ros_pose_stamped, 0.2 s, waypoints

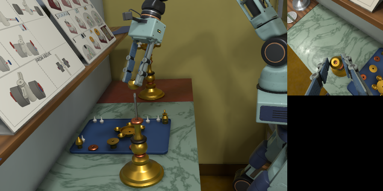R 462 371 355, 18 47 -86, 94 -35 1, 37. Base. Camera 110 1185 630, 34 -87 -36, -94 -34 -7
pose: {position: {x: 0.4618, y: 0.3711, z: 0.3549}, orientation: {x: -0.791, y: -0.552, z: -0.218, w: 0.147}}
gripper: {position: 0.0369}
base: {forward: 0.0000, left: 0.0000, turn_left: 0.000}

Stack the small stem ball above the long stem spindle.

pose: {position: {x: 0.4618, y: 0.3711, z: 0.3389}, orientation: {x: -0.791, y: -0.552, z: -0.219, w: 0.147}}
gripper: {position: 0.0015}
base: {forward: 0.0000, left: 0.0001, turn_left: 0.000}
